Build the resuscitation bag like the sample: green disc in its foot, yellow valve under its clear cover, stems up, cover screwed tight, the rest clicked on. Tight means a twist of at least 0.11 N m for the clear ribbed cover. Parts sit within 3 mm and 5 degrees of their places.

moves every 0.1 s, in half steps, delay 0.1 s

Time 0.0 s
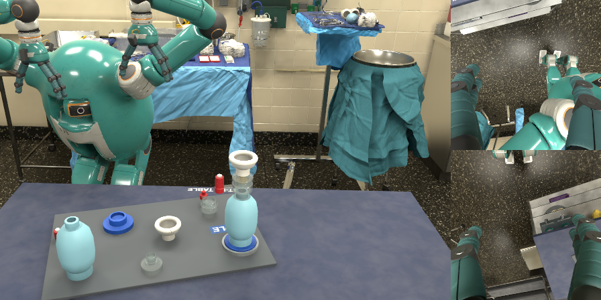C526 R363609569500600499595499469126t500425646i512574647m488574647e294564597 L441596575500600501405500530126t500575645i512426647m488426647e491569621

hold
R500494500e499508491 L499494502e506504489
R501480503e501516479 L501480503e517506470
R501462503497500501500e504510476 L501464503497500501500e521498459
R501448503e508498482 L501452503e517482464
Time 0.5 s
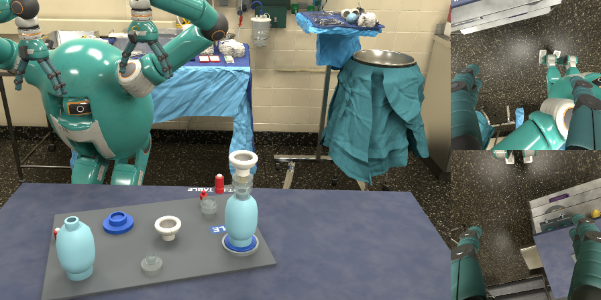C526 R363604569500600498595500469126t500425646i512574647m488574647e295565594 L441592575500600500405500530126t500575645i512426647m488426647e493569616

R501440503497500501500e512488489 L501442504e509466475
R499448502e511482498 L499448504500500500500e504458489
R499456502e509478503 L499458502e506458496
R502456501e510474508 L500458500e507458498
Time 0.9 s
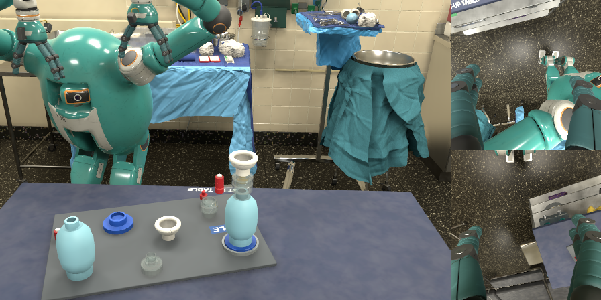C526 R363592570499600497595500469126t500425646i512574647m488574647e297562593 L441580576500600499405500530126t500575645i512426647m488426647e495561612

R502460501e509476510 L500460500e504456499
R501468498e509484510 L501466498e504452508
R498478495503500499500e509492511 L500476494e500442523
R498498493e506508506 L497492490503500499500e497452520
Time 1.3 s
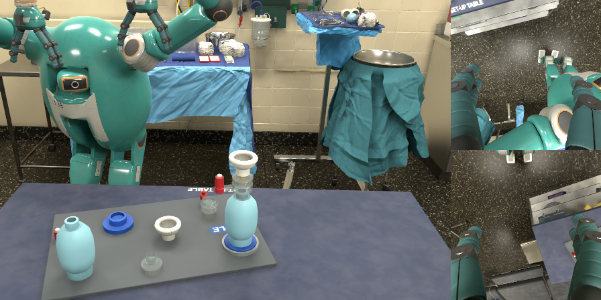C526 R363585570500600498595500469126t500425646i512574647m488574647e300557595 L442573576500600499405500530126t500575645i512426647m488426647e495550615

R496508492503500499500e503518497 L496504492
R498508495
hold
L501494503499500502500
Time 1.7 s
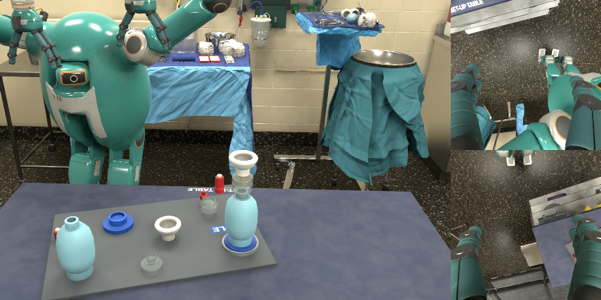C526 R363586569500600500595499469126t500425646i512574647m488574647e300560595 L441573575500600500405500530126t500575645i512426647m488426647e495547615

hold
B500501501
B502503503
B503506505
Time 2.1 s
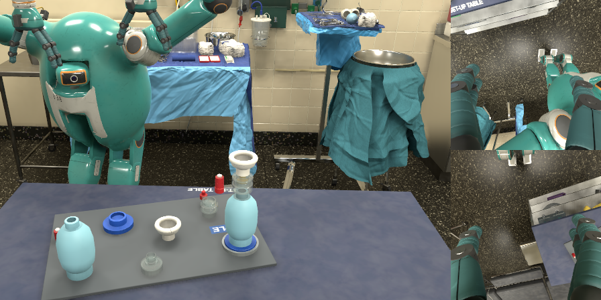C526 R363586569500600499595499469126t500425646i512574647m488574647e301560594 L442573575500600501404500530126t500575645i512426647m488426647e495548615

B505509507
B506512510
B507515513
B509517515
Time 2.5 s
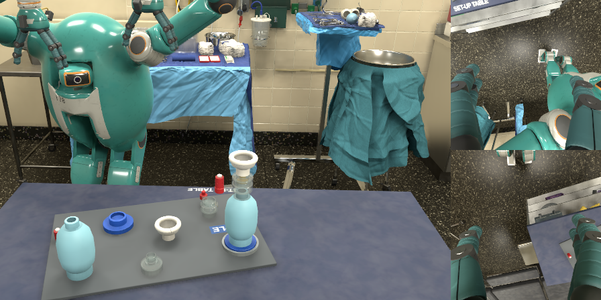C526 R369586565500600499596499472126t500425646i512574647m488574647e305560590 L447573573500600501404500527126t500575645i512426647m488426647e499548615

B510520517
B511522519
B512525521
B513527523
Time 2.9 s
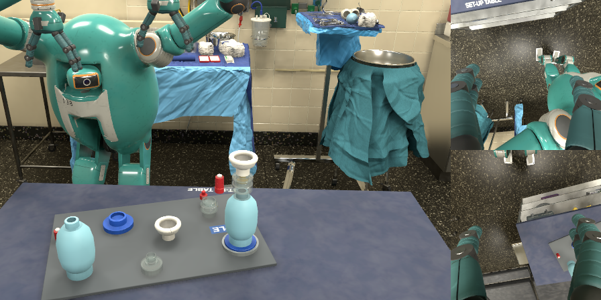C526 R383586557500600499597499478126t500425646i512574647m488574647e319560577 L461573570500600500402500521126t500575645i512426647m488426647e511548615

B515530525
B516531527
B516533528
B517535529
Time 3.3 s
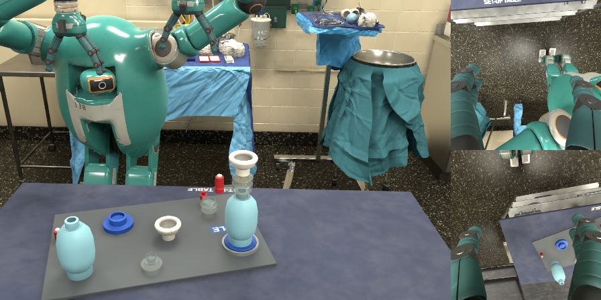C526 R402586548500600499599499486126t500425646i512574647m488574647e337560563 L479573567500600501401500513126t500575645i512426647m488426647e525548615

B517536530
B518537532
B519538533
B519539534
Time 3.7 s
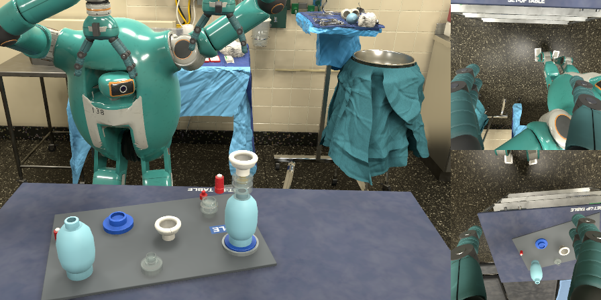C526 R426586539501600499600499495126t500425646i512574647m488574647e359560547 L500573565500600500400500504126t500575645i512426647m488426647e542548618

B519541534
B520541535
B520541535
B519541535
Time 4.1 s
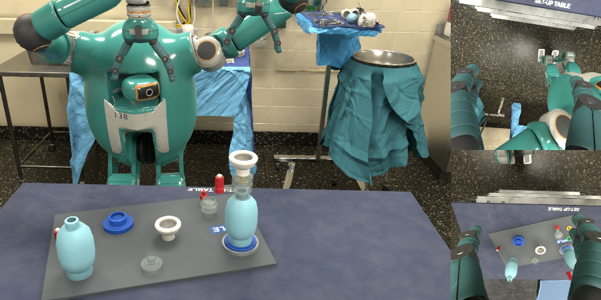C526 R453586532501600499600500505126t500425646i512574647m488574647e386560533 L524573565499600500400499494126t500575645i512426647m488426647e560548622

B519541534
B520540534
R501500501 B519539534
B519539533
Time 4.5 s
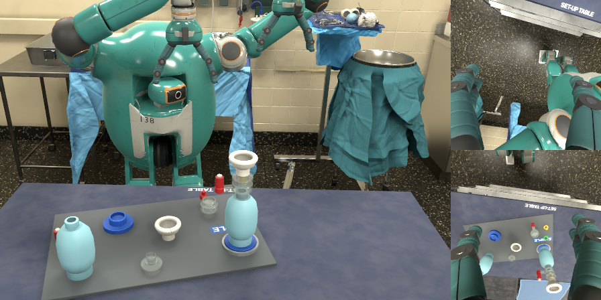C526 R477586528501600499599500514126t500425646i512574647m488574647e406560525 L545573568499600500401499485126t500575645i512426647m488426647e573548627

B518538532
B518536530
B517535530
B516533529
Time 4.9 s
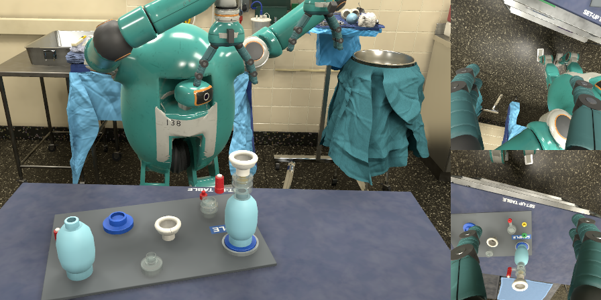C526 R506586526501600499597500525126t500425646i512574647m488574647e439560514 L569573573499600500403499474126t500575645i512426647m488426647e593548636

B515532527
B515530525
B514528523
B512525522
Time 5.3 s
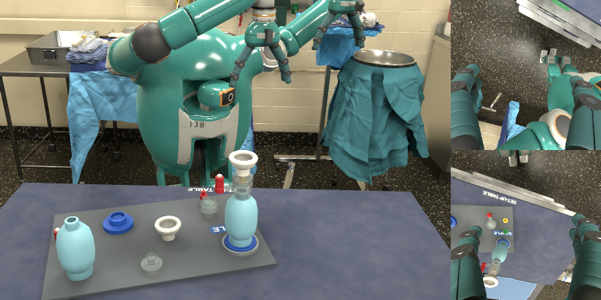C526 R527586527501600499595500532126t500425646i512574647m488574647e461560510 L586573579499600500406499467126t500575645i512426647m488426647e605548643

B511522520
B510520518
B509518515
B508515512
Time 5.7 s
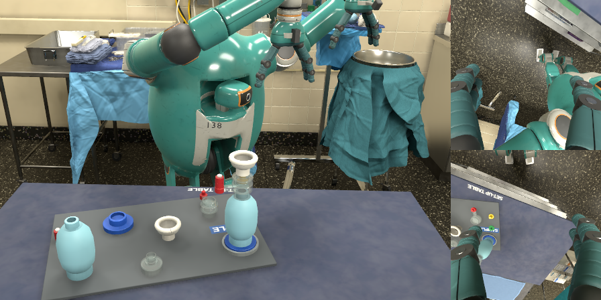C526 R540586528501600499593500537126t500425646i512574647m488574647e473560508 L596573583499600500407499462126t500575645i512426647m488426647e611548647

B507513510
B505510508
B503507506
B502503504
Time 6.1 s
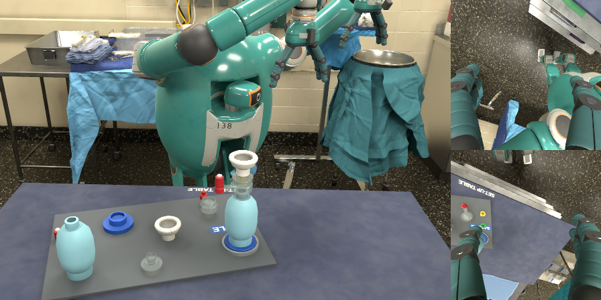C526 R548586529501600499592500540126t500425646i512574647m488574647e484560507 L603573585499600500409499459126t500575645i512426647m488426647e617548651

hold
hold
hold
hold
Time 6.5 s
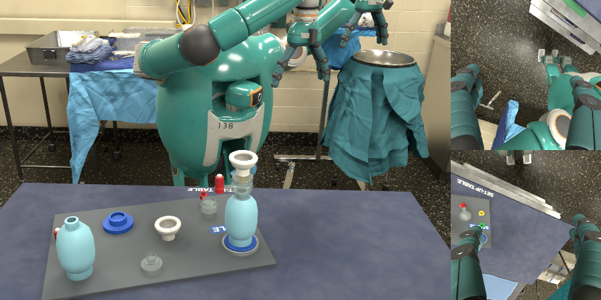C526 R548586529501600499592499540126t500425646i512574647m488574647e485560507 L603573585499600500409500459126t500575645i512426647m488426647e617548651

hold
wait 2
E496501
E479503
E452507
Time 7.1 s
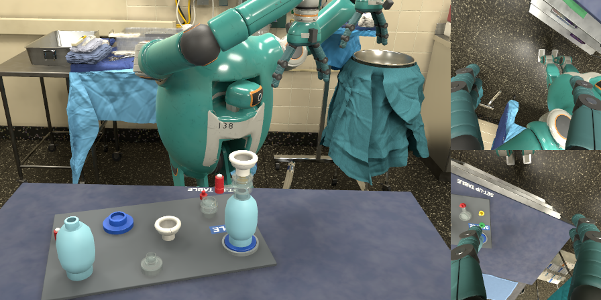C526 R548586529501600499592499540126t500425646i512574647m488574647e485560507 L603573586499600500409500459126t500575645i512426647m488426647e617548651

E420512
E390517
E366520
E349523
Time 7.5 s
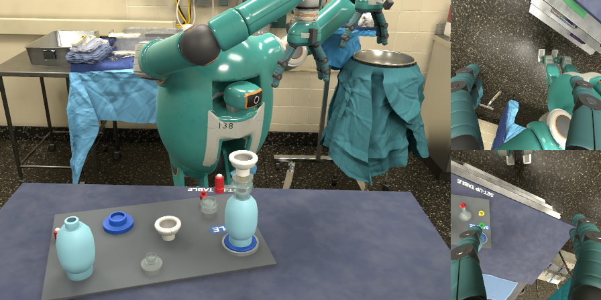C526 R548586529501600499592499540126t500425646i512574647m488574647e485560507 L603573586499600500409500459126t500575645i512426647m488426647e617548651

E343524
E346523
E359521
E380518
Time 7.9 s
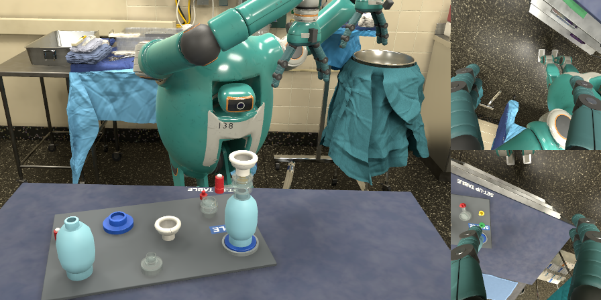C526 R548586529501600499592499540126t500425646i512574647m488574647e485560507 L603573586499600500409500459126t500575645i512426647m488426647e617548651

E409514
E443509
hold
hold
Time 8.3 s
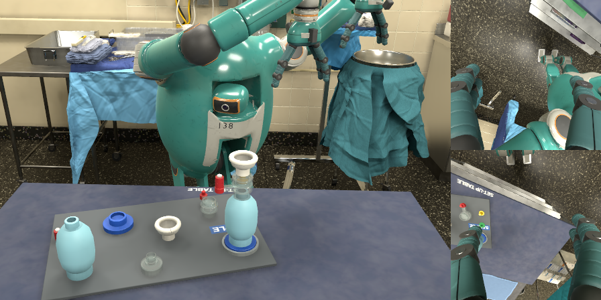C526 R548586529501600499592499540126t500425646i512574647m488574647e485560507 L603573586499600500409500459126t500575645i512426647m488426647e617548651

hold
hold
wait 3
R502500499
R505502496499502496500
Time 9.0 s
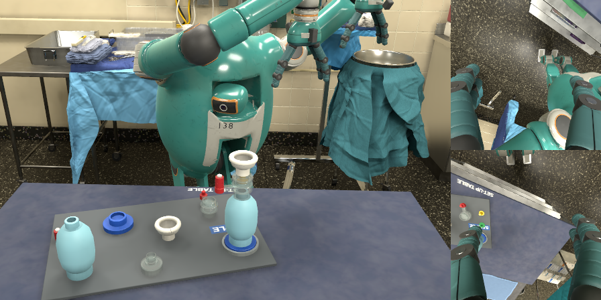C526 R548586529501600499592499540126t500425646i512574647m488574647e485560507 L603573586499600500409500459126t500575645i512426647m488426647e617548651

R510504492497504493500
R516506487496508489500
R523508482492510486500
R530508478490512480500
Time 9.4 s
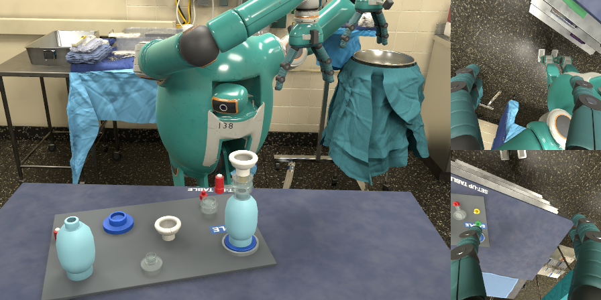C526 R552587526508600496593494535126t500425646i512574647m488574647e484560506 L603573586499600500409500459126t500575645i512426647m488426647e617548651

R536506471491514476500
R541506467489516472500e484502491
R545504461488516468500e481502490
R548498458484514463500e479504489
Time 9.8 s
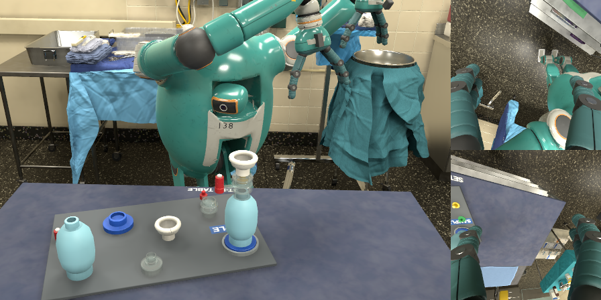C526 R561588519527595485594477526126t500425646i512574647m488574647e481561504 L603573586499600500409500459126t500575645i512426647m488426647e617547651

R551492455482514460500e478508487
R554484451483512455500e475510486
R554478451482508453500e475512484
R552470456481504450500e471512486
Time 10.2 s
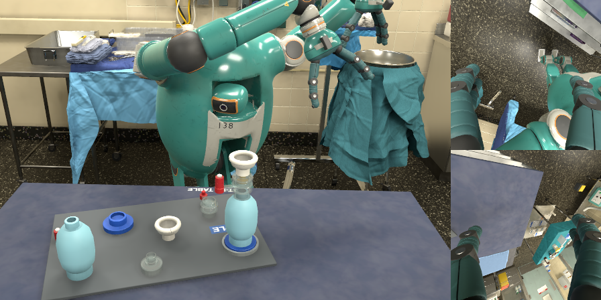C526 R573584508554579470584451523126t500425646i512574647m488574647e476563502 L603573586499600500409500459126t500575645i512426647m488426647e617548651

R548462462480500448500e468512484
R544452475477494447500e467510487
R539454485477488447500e468516484
R532444500477482447500e465514486
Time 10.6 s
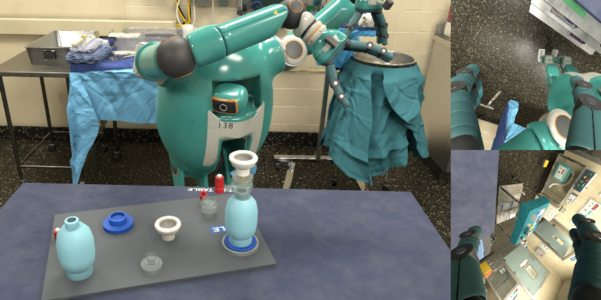C526 R583576502577552463563430533126t500425646i512574647m488574647e471565499 L603573586499600500409500459126t500575645i512426647m488426647e617547651

R522450517476474449500e465518486
R514452537473466453500e463516487
R515486533470464467500e472518489
R521530520465464481500e482522492
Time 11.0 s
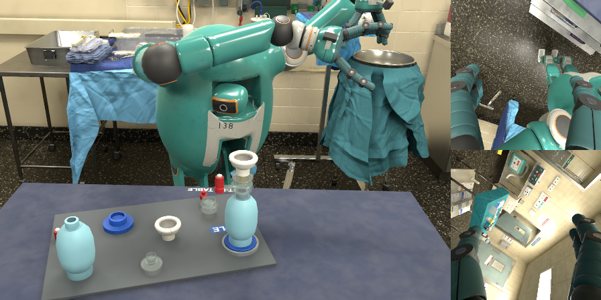C526 R588566508597512478524424560126t500425646i512574647m488574647e462569496 L603573586499600500409500459126t500575645i512426647m488426647e617548651

R519532521462462485500e485514495
R506486532460460481500e484498498
R492446546460458479500e481484501
R480442555457454484500
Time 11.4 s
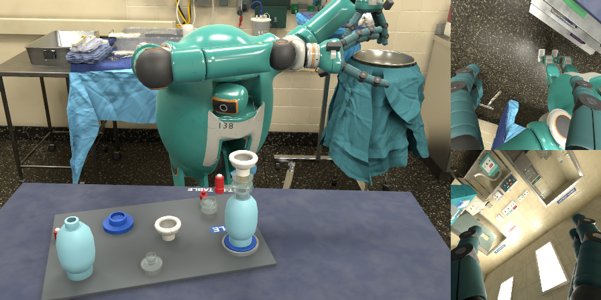C526 R590564516600497506494444582126t500425646i512574647m488574647e459569495 L603573585499600500409500459126t500575645i512426647m488426647e617548651

R471460554455454489500
R465484548453456495500
R458502542451458502500e479482502
R454518535452460508500e480482503
